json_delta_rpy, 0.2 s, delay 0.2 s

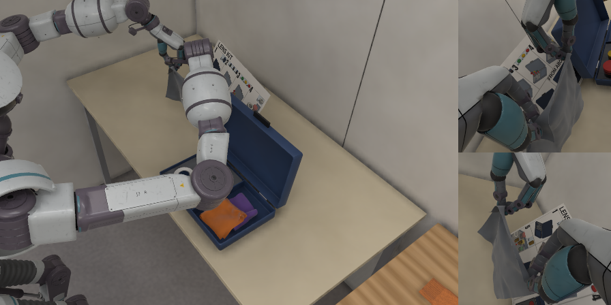R 820 80 270, -1 0 -100, 71 70 -1, 0, tips 21 54 152, 29 68 155, 6 64 154. L 822 260 266, 0 0 -100, -70 71 0, 0, tips 21 -52 152, 30 -69 154, 6 -64 153. Base. Camera 71 -986 1263, 45 53 -72, 78 -63 2

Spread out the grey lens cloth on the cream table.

{"right": {"position": {"x": 14.6, "y": 7.5, "z": -6.7}, "rotation": {"roll": 0.0, "pitch": -0.3, "yaw": -1.5}}, "left": {"position": {"x": 14.2, "y": 5.8, "z": -10.4}, "rotation": {"roll": 0.0, "pitch": 0.0, "yaw": -1.2}}}
